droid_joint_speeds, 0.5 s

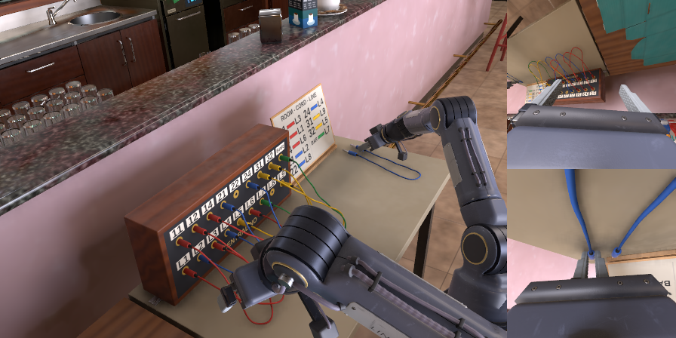R joints 37 40 -21 65 61 32 -82, 572 -666 17, 74 -18 -65, 24 97 0, 12. L joints -21 -28 -17 91 -10 84 -32, 312 330 327, 53 -28 -80, 47 88 0, 110. Torso joints 323. Base. Camera 3 719 832, 53 -68 -51, -81 -57 -8

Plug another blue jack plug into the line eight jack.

[-0.25, -0.23, -0.17, 0.15, -0.13, 0.07, 0.16, 1.00, 0.00, 0.00, 0.00, -0.01, 0.00, 0.01, 0.00, 0.00, -0.002, 0.000, 0.000, 0.000]
